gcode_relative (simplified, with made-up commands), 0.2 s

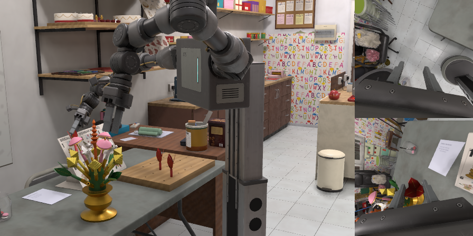R 573 -474 312, 53 49 -69, -8 -78 -62, 42. L 534 342 498, 29 17 -94, -57 -76 -31, 51. Base. Camera 766 1586 769, -33 -92 -19, -94 34 -2

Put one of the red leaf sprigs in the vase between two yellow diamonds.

T1 G91 G1 X2.9 Y13.9 Z-6.4 A3.2 B-1.1 C3.9 S32.5
